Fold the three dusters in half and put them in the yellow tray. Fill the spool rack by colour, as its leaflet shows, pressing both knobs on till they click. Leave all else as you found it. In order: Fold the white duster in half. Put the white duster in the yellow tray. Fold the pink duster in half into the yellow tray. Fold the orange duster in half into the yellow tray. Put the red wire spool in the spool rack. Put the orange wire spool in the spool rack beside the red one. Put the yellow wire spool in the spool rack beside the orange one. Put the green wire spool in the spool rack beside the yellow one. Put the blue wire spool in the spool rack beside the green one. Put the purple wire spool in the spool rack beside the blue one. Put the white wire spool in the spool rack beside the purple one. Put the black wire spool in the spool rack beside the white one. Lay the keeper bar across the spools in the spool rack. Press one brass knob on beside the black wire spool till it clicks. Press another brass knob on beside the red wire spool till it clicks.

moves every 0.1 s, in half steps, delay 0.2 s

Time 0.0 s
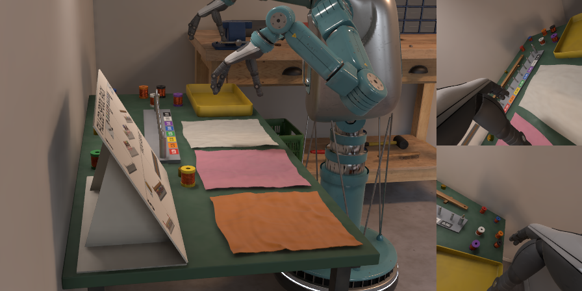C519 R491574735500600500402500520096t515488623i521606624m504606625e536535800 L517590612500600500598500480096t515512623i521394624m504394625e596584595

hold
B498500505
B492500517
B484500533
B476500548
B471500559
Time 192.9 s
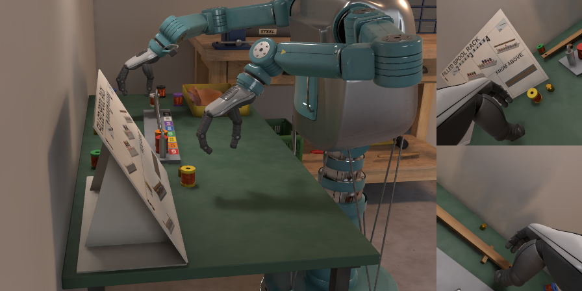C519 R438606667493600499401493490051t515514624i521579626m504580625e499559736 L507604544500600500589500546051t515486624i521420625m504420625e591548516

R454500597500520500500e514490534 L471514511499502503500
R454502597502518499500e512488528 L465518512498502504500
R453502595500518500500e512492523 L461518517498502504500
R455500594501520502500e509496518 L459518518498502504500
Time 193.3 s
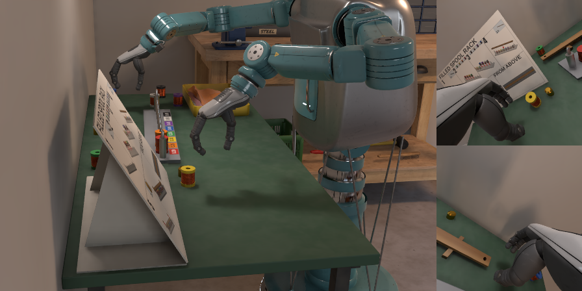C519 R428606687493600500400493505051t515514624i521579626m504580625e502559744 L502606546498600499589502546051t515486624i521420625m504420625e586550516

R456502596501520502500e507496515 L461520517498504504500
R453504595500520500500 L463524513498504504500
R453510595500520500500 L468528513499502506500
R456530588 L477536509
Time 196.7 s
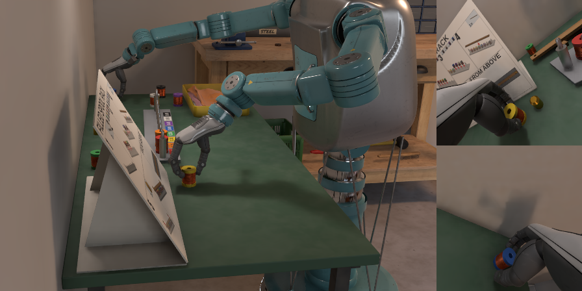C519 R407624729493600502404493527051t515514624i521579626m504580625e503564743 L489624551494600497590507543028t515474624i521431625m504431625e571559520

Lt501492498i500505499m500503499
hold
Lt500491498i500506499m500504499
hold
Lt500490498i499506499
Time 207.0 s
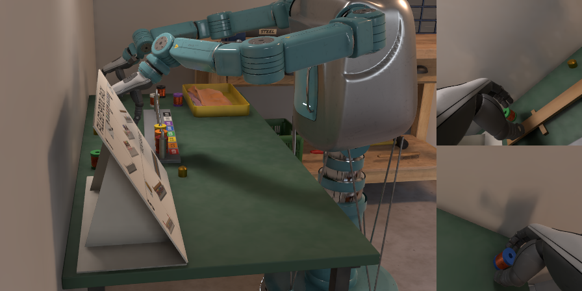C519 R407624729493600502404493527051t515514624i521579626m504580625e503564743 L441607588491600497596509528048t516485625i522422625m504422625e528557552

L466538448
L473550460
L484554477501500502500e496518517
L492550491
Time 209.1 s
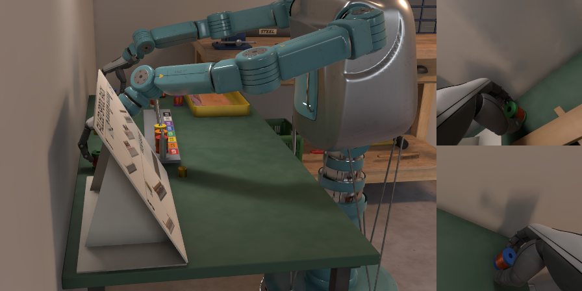C519 R407624729493600502404493527051t515514624i521579626m504580625e503564743 L431624573490599497594510533031t515474625i521426626m504431626e527564559

Lm500504499
Lt500494499
Lt501493499
Lt501491498i499504499m500503499
hold
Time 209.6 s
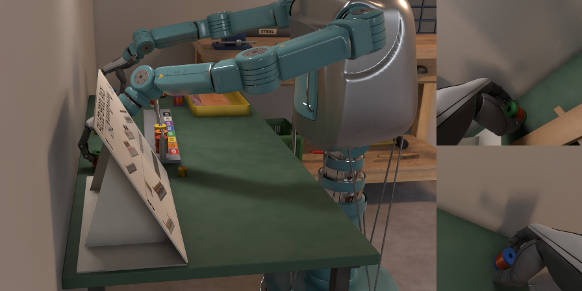C519 R407624729493600502404493527051t515514624i521579626m504580625e503564743 L431624573490599497594510533028t515473624i521428625m504431625e527564559

Lm500504499
Li500505500
hold
hold
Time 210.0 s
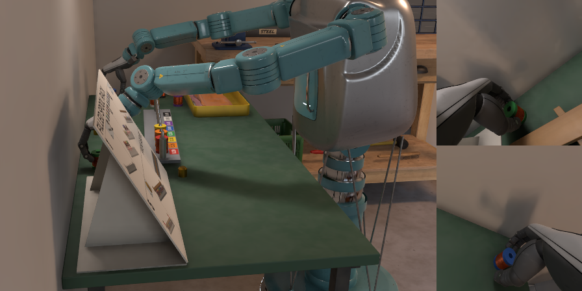C519 R407624729493600502404493527051t515514624i521579626m504580625e503564743 L431624573490599497594510533027t515472624i521428625m504431625e527564559

L503484501
L506466501
L508444502
L513432506
L522428524500504500500t500491498i500506499m500504499
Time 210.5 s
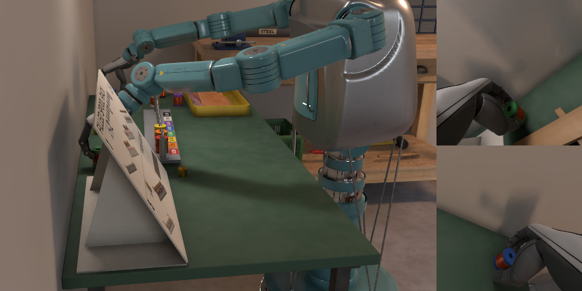C519 R407624729493600502404493527051t515514624i521579626m504580625e503564743 L431621573490599497594510533027t515472624i521428626m504432625e527563557

L531434547499508498500t500489497e505466478
L538456568499512498500t500488497i500507498m500505499e502476487
L541480581500512500500e501490497
L542494587500514500500t501487497i500508498m500506498e498498504
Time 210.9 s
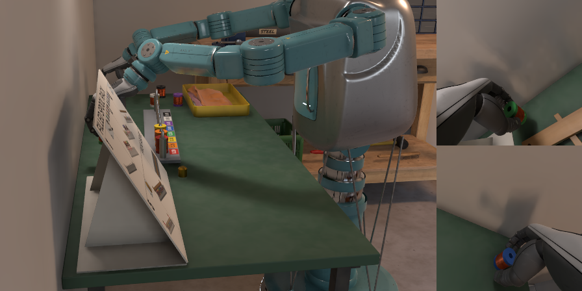C519 R407624729493600502404493527051t515514624i521579626m504580625e503564743 L436607578490599497595510531027t515472624i521428626m504432625e529557552

L540494588502514499500
L540494588502514499500
L540494588500514500500
L542494587499514498500
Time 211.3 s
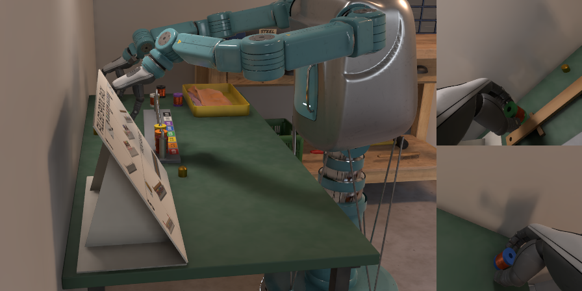C519 R407624729493600502404493527051t515514624i521579626m504580625e503564743 L445604595490599498597510521026t515472624i522429625m504432625e528556552

L541494590501514497500e485498528
L540496588502516499500e484496531
L541498585500514500500e485498533
L536504574500512500500
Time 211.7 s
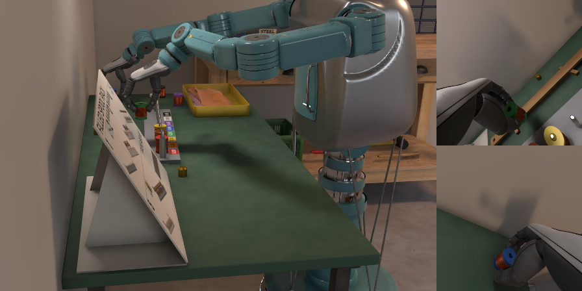C519 R407624729493600502404493527051t515514624i521579626m504580625e503564743 L453603614490600499599510511026t515472624i522429625m504432625e525556557

L528514560500508500500
L519520538
L512522523
L506514510
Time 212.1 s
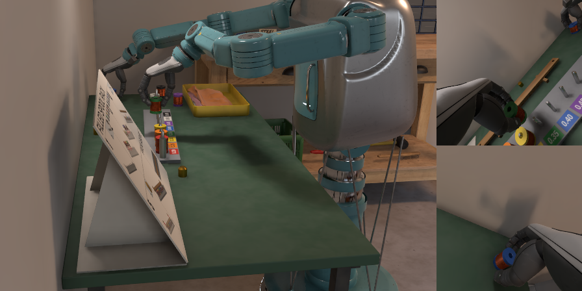C519 R407624729493600502404493527051t515514624i521579626m504580625e503564743 L461604629490599499599510503026t515472624i522429625m504432625e523557564

hold
L500500500
hold
hold
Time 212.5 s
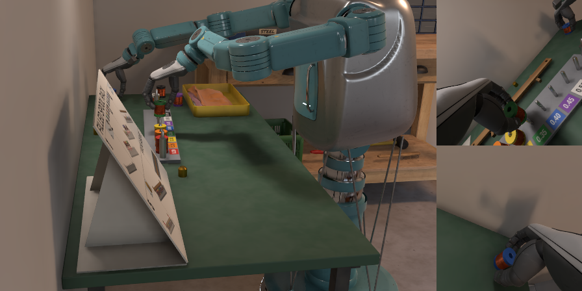C519 R407624729493600502404493527051t515514624i521579626m504580625e503564743 L462607633490599499599510503026t515472624i522429625m504432625e522559566

L500502500
L500506500
L498510501
L498510501
L500510500
L500510500
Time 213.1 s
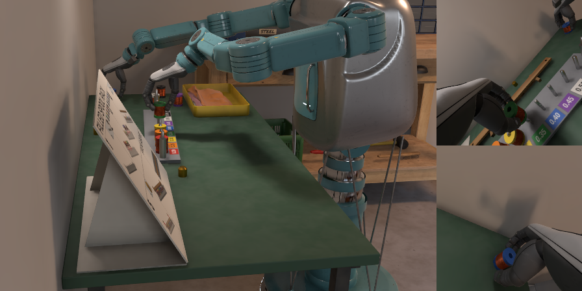C519 R407624729493600502404493527051t515514624i521579626m504580625e503564743 L462608633490599500599510503026t515472624i522429625m504432625e522560566

L500512500
L500512500
L500512500
L500510500
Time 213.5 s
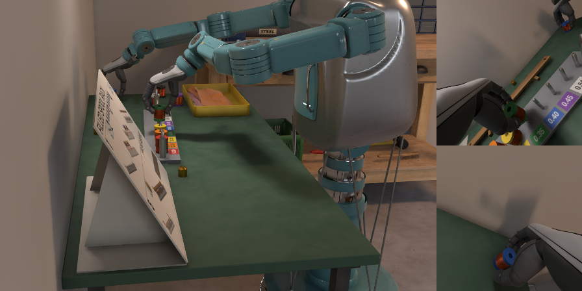C519 R407624729493600502404493527051t515514624i521579626m504580625e503564743 L462611633490599500599510503026t515472624i522429625m504432625e523561566

L500510500
L500510500
L500512500
L500512500
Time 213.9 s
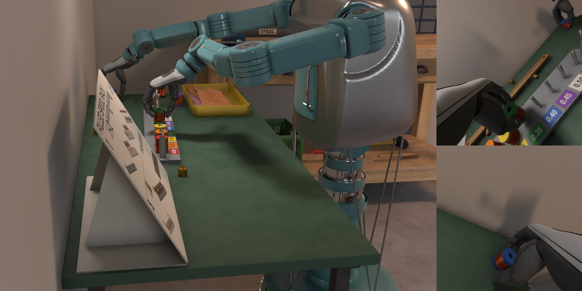C519 R407624729493600502404493527051t515514624i521579626m504580625e503564743 L462613633490599500599510503026t515472624i522429625m504432625e523563567

L500510500
L500510500e500498500
L500512500
L500510500
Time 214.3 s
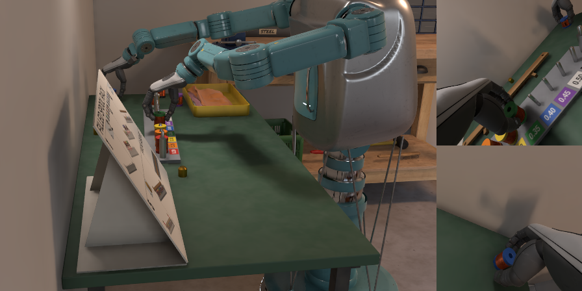C519 R407624729493600502404493527051t515514624i521579626m504580625e503564743 L462616633490599499599510503026t515472624i522429625m504432625e523564567

L500512500
L500510500
L500510500
L500510500
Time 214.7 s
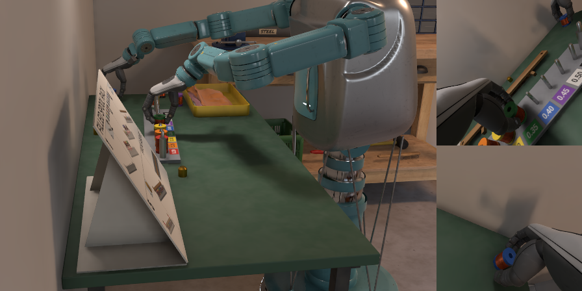C519 R407624729493600502404493527051t515514624i521579626m504580625e503564743 L462618633490599500599510503026t515472624i522429625m504432625e523564567

L500512500
L500512500
L500508500
hold
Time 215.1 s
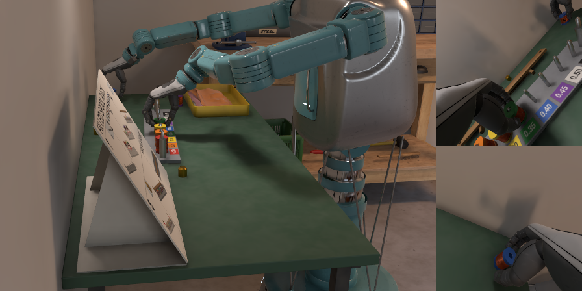C519 R407624729493600502404493527051t515514624i521579626m504580625e503564743 L462620633490599500599510503026t515472624i522429625m504432625e523566567

hold
Rt500505500i500497500m501497500 L500504500t501490498i499506499m501504499
Rt500507500i500495500m501495500 Lt500497500i500502500m500501500
Ri500495500m500495500 Lt500501500i500499500m500499500
Rt500505500i500494500m500495500 Lt500501500i500499500m500499500
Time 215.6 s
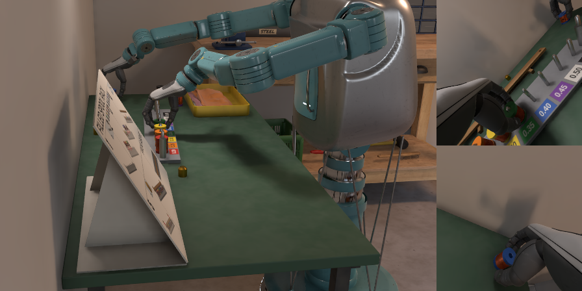C519 R407624729493600502404493527047t515516624i521578626m504579626e503564743 L462621633490599500599510503027t515472624i521429625m504432625e524566568

Rt500504500i500494500m500495500 Lt500502500i500498500m500498500
Rt500504500i500494500m500495500 Lt500502500i500497500m500497500
Rt500504500i500498500m500495500 Lt500507500i500494500m500494500
Rt500504500m500495500 Lt500510500i500492500m500492500
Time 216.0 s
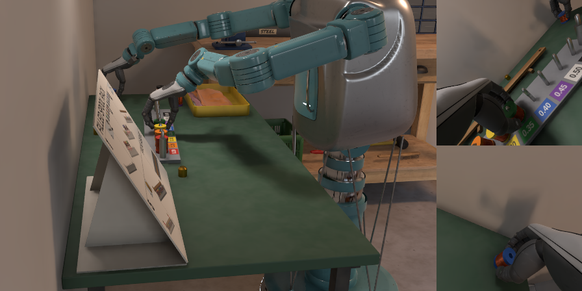C519 R407624729493600502404493527034t515522625i521571626m504572625e503564743 L462622633490599500599510503031t515474625i521427625m504430626e524567568

Rt500505500m500494500 Li500495500
Rt500502499i500496499m500499499 Li500499500
Rt501507498i500493498m500498498 Lt501502500i500502500
Rt501512497i500490498m500496498
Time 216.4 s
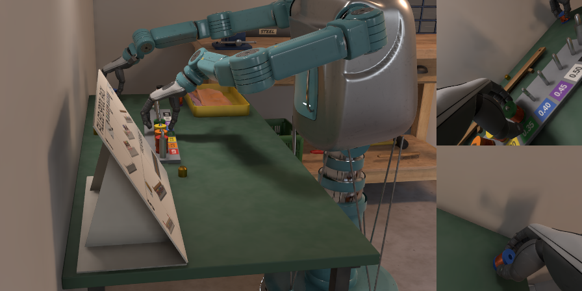C519 R407624729493600502404493527029t515525625i521570626m504568626e503564743 L462622633490599500599510503047t514483625i522420625m504422626e524567568

Rt501513497
Rt500509498i499495499m500497499
hold
hold
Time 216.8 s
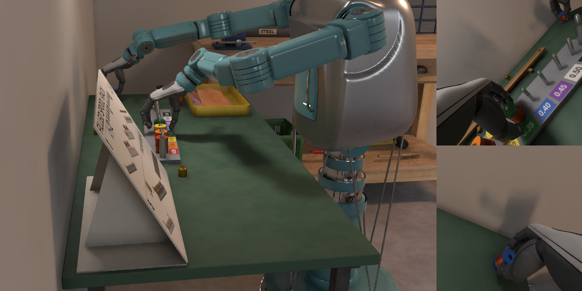C519 R407624729493600502404493527027t515526624i522567625m504568625e503564743 L462622633490599500599510503048t515484625i522421625m504422626e524567568

Rt501508498 L500498500
L500488500
L500474500
L500458500
L498448497
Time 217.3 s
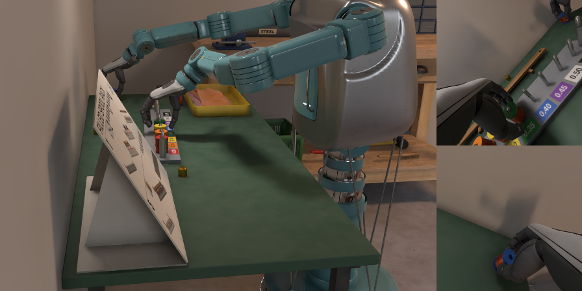C519 R407624729493600502404493527027t515526624i521567625m504569625e503564743 L462620633490599500599510503048t515484625i522422625m504422626e524566568

L492444484e496464486
L485446469501498497500
L478464453
L470484441501496497500
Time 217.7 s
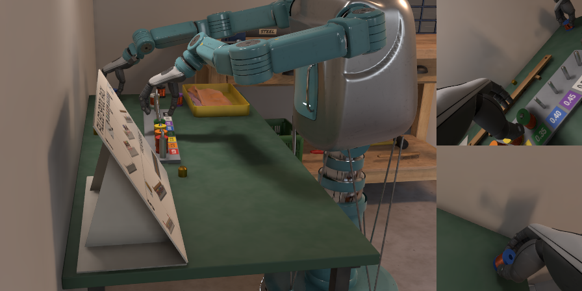C519 R407624729493600502404493527027t515526624i521567625m504569625e503564743 L461609631490599499599510503048t515484625i522422625m504422626e523561566

L466496434501496497500
L466500434500496496500
L467500436500496496500
L466500434501494497500e510490478
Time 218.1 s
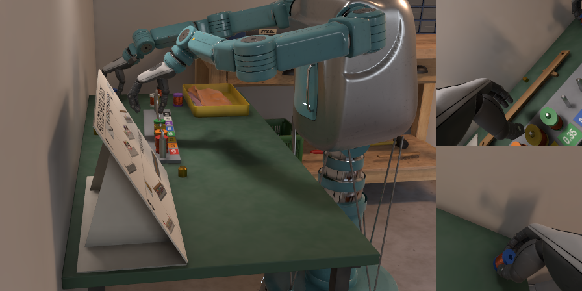C519 R407624729493600502404493527027t515526624i521567625m504569625e503564743 L455606618492600500600508505048t515484625i522422625m504422626e525558560

L468500433501494497500
L469500435501496497500
L471500442501496497500
L478500453
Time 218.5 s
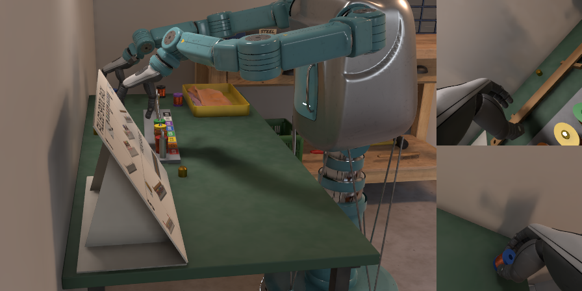C519 R407624729493600502404493527027t515526624i521567625m504569625e503564743 L448606605495600500599505509048t515484625i522422625m504422626e527556555

L483502466499498498500
L487500475
L493500488
hold
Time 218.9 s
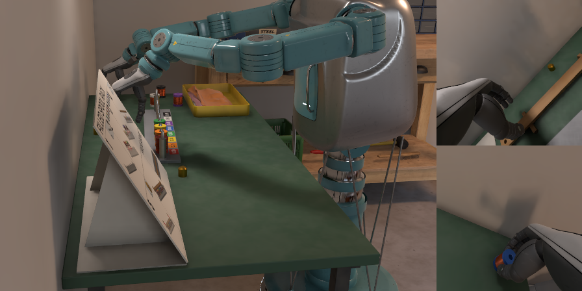C519 R407624729493600502404493527027t515526624i521567625m504569625e503564743 L444606595497600500599503511048t515484625i522422625m504422626e528556553

hold
R503484501
R506464501
R506442501 L502500499
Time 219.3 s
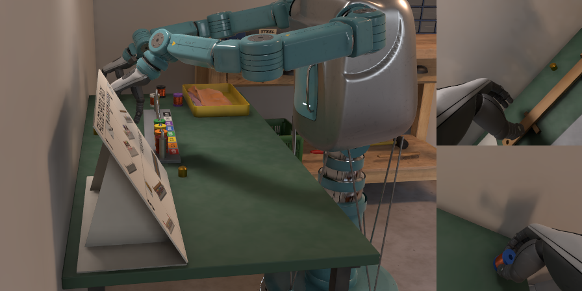C519 R407624729493600502404493527027t515526624i521567625m504568625e503564743 L443606595497600500599503511048t515484625i522422625m504422626e528556553

R508426497
R518422480500496500500t501510498i500494498
R530430458500492500500t501511497i500493498m500496499
R539454434499486498500t501513497i500492498
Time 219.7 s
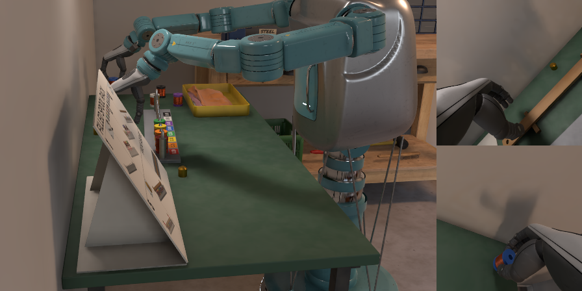C519 R409612729493600502404493527027t515526624i521567625m504568625e504560747 L443606594497600500599503511048t515484625i522422625m504422626e528556553

R544474419499484498500e504488510
R545488413502484499500t501512497e502494503
R546492411502482499500e498498497
R546494411499482498500e495502491
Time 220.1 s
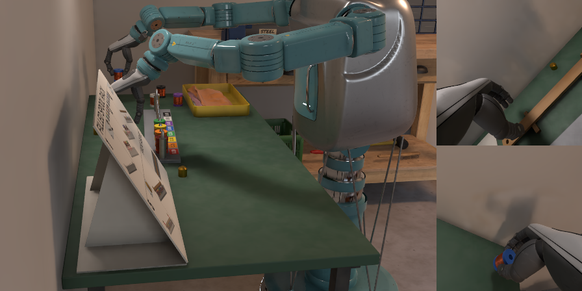C519 R417603714493600501402493517027t515526624i521567625m504568625e506557751 L443606594497600500599503511048t515484625i522422625m504422626e528556553

R546494411499482498500e493502488
R547494412499484498500e491502485
R550494413500482500500e490504480
R552496413500482500500e489504479
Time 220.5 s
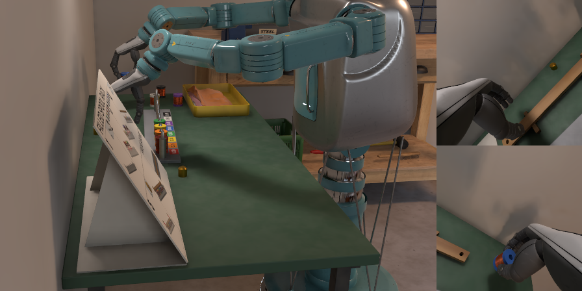C519 R427602696493600500400493504027t515526624i521567625m504568625e505557749 L443606594497600500599503511048t515484625i522422625m504422626e528556553

R552498413500482500500e487504475
R553502415499482498500e485504472
R553500415499482498500
R555500419500482500500
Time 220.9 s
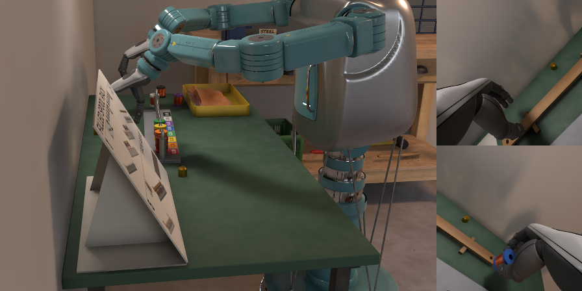C519 R438601677493600500401493492027t515526624i521567625m504568625e502558745 L443606594497600500599503511048t515484625i522422625m504422626e528556553

R557502418500482500500
R557502418499482498500
R554504420499484498500e484504456
R547510431500486500500e488504458
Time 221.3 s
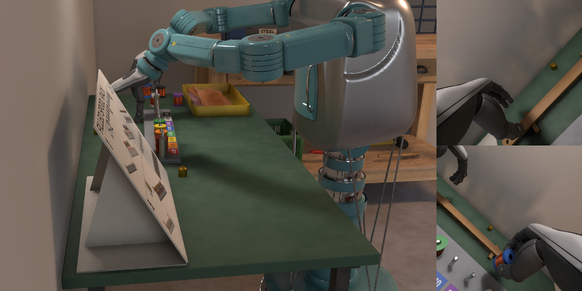C519 R449602660493600499403493479027t515526624i521567625m504568625e499559738 L443606594497600499599503511048t515484625i522422625m504422626e528556553

R538516444500490500500e491510463
R525522461e495514473
R514526477
R505516490
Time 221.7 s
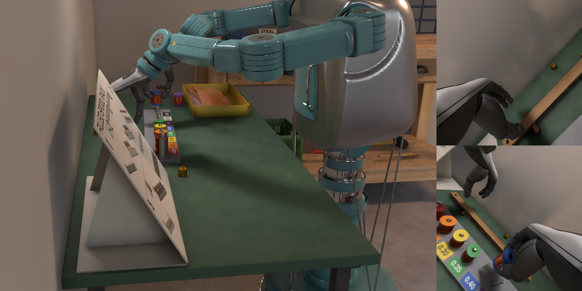C519 R458604646494600498405493470027t515526624i521567625m504568625e496561729 L443606594497600500599503511048t515484625i522422625m504422626e528556553

hold
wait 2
R500500500
R503504501
R503508501
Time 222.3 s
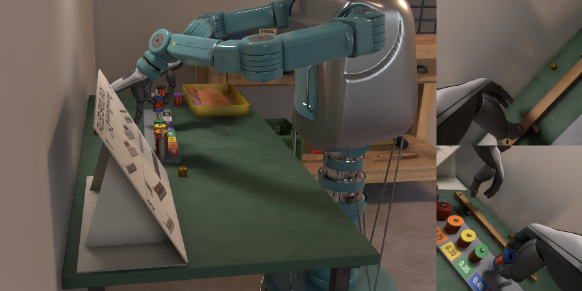C519 R460607644494600498405494471027t515526624i521567625m504568625e496563726 L443606594497600500599503511048t515484625i522422625m504422626e528556553

R500510500
R500512500
R500512500
R500512500
